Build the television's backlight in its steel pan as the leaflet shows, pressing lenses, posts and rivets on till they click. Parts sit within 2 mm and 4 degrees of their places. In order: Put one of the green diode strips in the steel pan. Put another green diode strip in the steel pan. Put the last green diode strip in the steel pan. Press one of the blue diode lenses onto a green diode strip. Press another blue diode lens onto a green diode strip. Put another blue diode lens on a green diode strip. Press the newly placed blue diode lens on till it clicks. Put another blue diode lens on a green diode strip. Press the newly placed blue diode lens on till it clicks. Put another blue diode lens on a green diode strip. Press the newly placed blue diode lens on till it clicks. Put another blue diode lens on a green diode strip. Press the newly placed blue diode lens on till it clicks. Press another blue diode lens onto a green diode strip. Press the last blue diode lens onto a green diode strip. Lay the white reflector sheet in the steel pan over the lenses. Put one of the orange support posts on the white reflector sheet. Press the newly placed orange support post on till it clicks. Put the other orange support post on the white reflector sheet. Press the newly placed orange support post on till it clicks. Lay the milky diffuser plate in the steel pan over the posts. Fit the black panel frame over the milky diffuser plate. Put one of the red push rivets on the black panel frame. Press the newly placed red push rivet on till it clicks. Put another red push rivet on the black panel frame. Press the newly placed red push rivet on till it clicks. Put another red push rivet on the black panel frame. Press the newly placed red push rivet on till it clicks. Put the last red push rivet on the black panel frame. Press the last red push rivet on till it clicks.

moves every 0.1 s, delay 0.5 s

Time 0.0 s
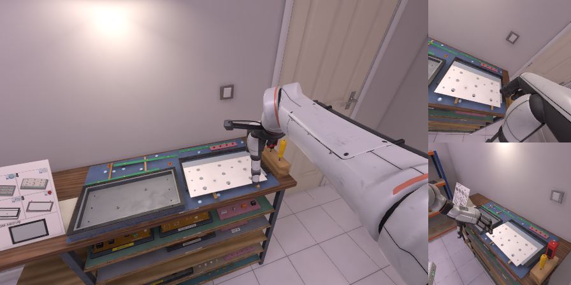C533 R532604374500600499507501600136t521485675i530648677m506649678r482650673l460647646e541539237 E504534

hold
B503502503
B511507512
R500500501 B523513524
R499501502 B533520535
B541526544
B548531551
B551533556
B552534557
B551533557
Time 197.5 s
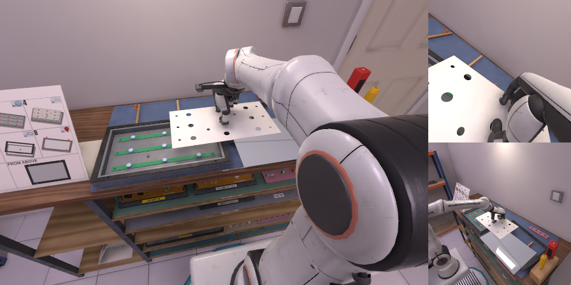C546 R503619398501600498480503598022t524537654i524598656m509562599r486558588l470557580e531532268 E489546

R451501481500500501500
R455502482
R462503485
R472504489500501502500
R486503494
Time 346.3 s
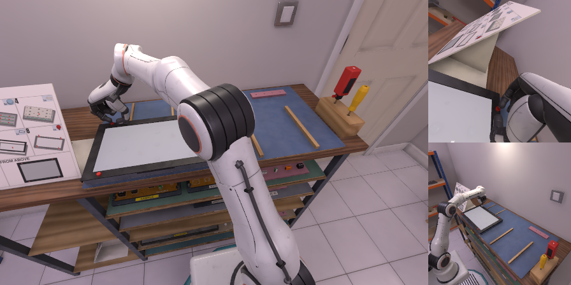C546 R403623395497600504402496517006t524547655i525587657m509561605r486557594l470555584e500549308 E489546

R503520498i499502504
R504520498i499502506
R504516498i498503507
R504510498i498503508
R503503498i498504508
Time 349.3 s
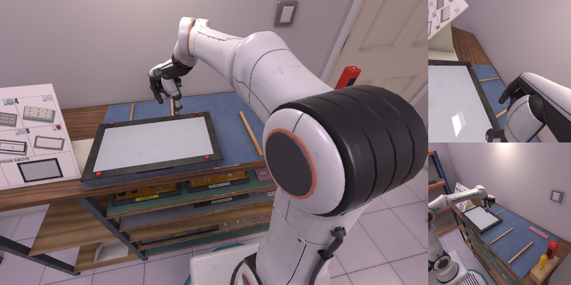C546 R460603396496600503428495570045t521520675i521612676m509562606r486557594l470555584e526533279 E489546

R553500501499516499500
R551501501500515498500
R550500501500515498500
R545500501500513498500
R536500501500510498500
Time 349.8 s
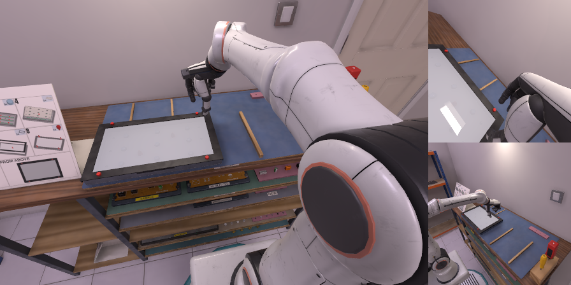C546 R488603396497600504452495587045t521520675i521612676m509562606r486557594l470555584e531532267 E489546

R523500500500507499500
R510500500
hold
hold
R500499500499500499500
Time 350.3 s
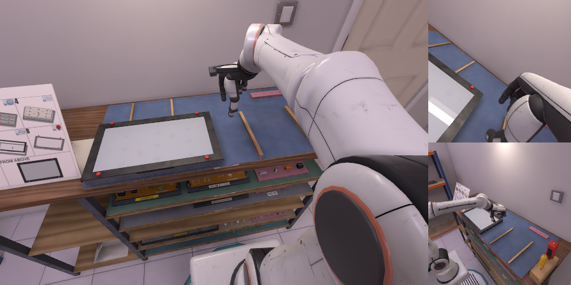C546 R514603397498600504476495597045t521520675i521612676m509562606r486557594l470555584e532532260 E489546

hold
R500500500
hold
hold
hold
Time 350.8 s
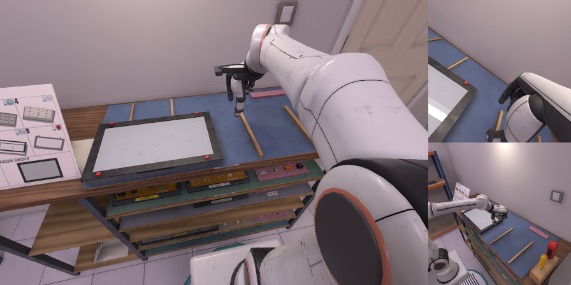C546 R518603397499600504481496598045t521520675i521612676m509562606r486557594l470555584e531533259 E489546

hold
hold
hold
hold
hold
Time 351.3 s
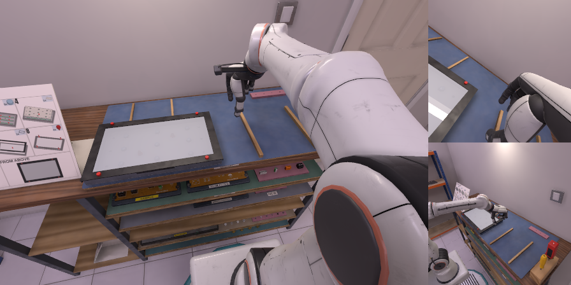C546 R518603397500600504481496598045t521520675i521612676m509562606r486557594l470555584e531533260 E489546

hold
hold
hold
hold
hold
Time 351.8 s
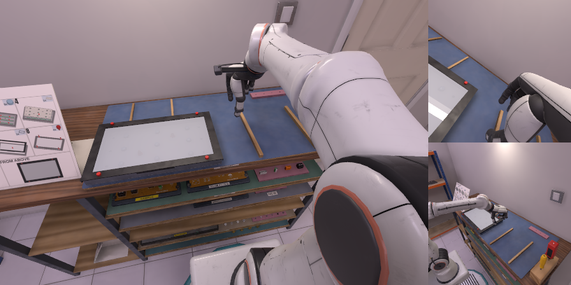C546 R518603397500600504481496598045t521520675i521612676m509562606r486557594l470555584e531533260 E489546

done
